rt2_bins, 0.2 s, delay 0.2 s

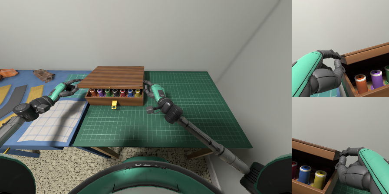R 477 -3 116, 50 51 -70, 82 -2 58, 0, tips 33 78 94, 29 109 122, 5 40 64, -10 38 59, -22 38 55. L 484 385 117, 50 -51 -69, -81 -1 -58, 0, tips 32 -78 94, 29 -110 121, 5 -40 64, -10 -38 59, -22 -38 55. Base. Head 0 48. Camera 108 1 546, 61 0 -79, 0 -100 0

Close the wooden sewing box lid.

0 126 129 118 128 128 128 255 128 128 128 128 128 128 128 128 128 128 128 128 128 128 128 126 128 119 128 128 128 255 128 128 128 128 130 128 128 128 128 128 128 128 128 128 128 128 128 128 128 128
